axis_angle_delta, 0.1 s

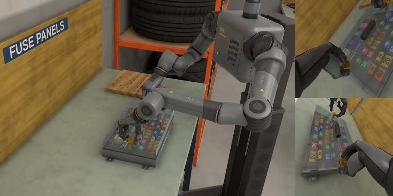R 416 -122 101, 0 -1 -100, 91 42 0, 33, tips 17 21 124, 26 71 124, 6 71 125, -13 40 64. L 588 159 105, 0 2 -100, -55 84 2, 34, tips 17 -21 123, 26 -72 124, 6 -72 124, -13 -40 66. Base. Camera 884 1236 872, -28 -84 -46, -96 28 5

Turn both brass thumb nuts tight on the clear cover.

right position: 0.1 0.0 0.1; rotation: 0.02 0.01 1.00 25.4; gripper: 3.4; thumb: 0.0 0.0 0.0; index: 0.0 0.1 0.1; middle: 0.0 0.0 0.0; ring: 0.0 0.0 0.2
left position: 0.1 -0.2 0.0; rotation: 0.01 -0.03 1.00 24.0; gripper: 3.4; thumb: 0.0 0.0 0.0; index: 0.0 0.0 0.0; middle: 0.0 0.0 0.0; ring: 0.0 0.0 -0.1
base: 0.0 0.0 0.0
